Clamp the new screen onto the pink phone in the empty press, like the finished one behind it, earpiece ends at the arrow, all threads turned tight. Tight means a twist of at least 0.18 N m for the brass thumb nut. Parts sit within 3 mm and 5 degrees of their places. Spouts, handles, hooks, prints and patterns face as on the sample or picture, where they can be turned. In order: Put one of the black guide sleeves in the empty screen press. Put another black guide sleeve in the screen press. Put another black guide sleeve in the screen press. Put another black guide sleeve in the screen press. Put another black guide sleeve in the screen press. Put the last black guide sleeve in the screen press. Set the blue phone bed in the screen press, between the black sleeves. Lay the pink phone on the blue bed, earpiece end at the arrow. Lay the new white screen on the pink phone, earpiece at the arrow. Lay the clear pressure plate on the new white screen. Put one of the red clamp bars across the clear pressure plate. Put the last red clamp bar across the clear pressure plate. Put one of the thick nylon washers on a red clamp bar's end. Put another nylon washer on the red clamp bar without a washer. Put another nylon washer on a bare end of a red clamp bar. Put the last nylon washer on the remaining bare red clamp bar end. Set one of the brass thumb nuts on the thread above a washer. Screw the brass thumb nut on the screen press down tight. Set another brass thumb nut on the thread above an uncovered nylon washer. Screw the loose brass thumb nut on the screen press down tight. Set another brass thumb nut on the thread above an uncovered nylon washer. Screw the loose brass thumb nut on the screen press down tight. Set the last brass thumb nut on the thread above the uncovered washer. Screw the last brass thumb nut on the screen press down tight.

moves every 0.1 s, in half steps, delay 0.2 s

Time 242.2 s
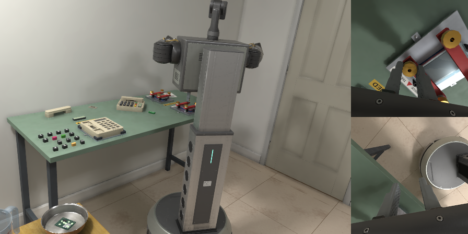C520 R599655745500600500525500403036e648559768 L543662772501600500481500402025e500561741

hold
hold
L500500498500502500511
hold
hold
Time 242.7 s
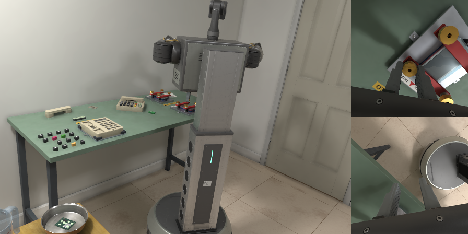C520 R599655745500600500525500403036e648559768 L543662772501600500476500403025e500561741

hold
hold
hold
hold
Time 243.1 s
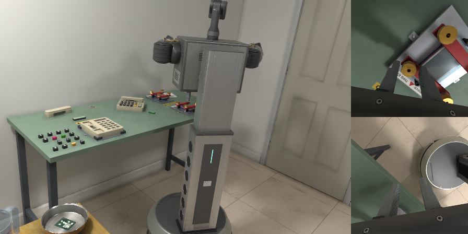C520 R599655745500600500525500403036e648559768 L543662772500600500476500403036e500561741

hold
L500490500
L500480500
L493460496
L483444488
L455444470
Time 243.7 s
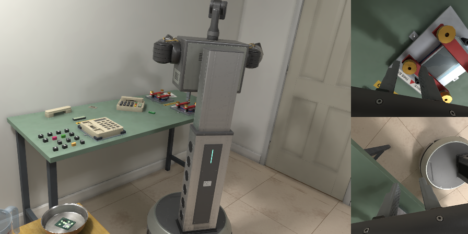C520 R599655745500600500525500403036e648559768 L543658772501600500476500403036e498558741

L426460452498500500500
L400480436
L388492429
L382500422
